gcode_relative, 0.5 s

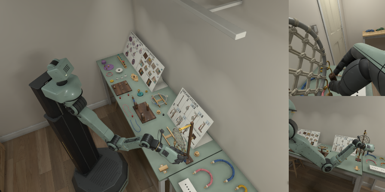R 841 97 245, 55 55 -63, 79 -59 18, 9, tips 20 35 149, 21 74 151, 8 52 82, -14 49 73. Base. Camera 1050 -619 1519, -39 60 -70, 87 49 -7

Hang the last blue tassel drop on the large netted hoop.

G91 G1 X-18.5 Y-25.8 Z1.9 A0.0 B0.0 C0.0 S14.7
M100 (thumb) -0.1 0.5 0.0
M100 (index) 0.0 3.4 0.0
M100 (middle) 0.1 -0.8 6.9
M100 (ring) 0.0 -0.9 6.5
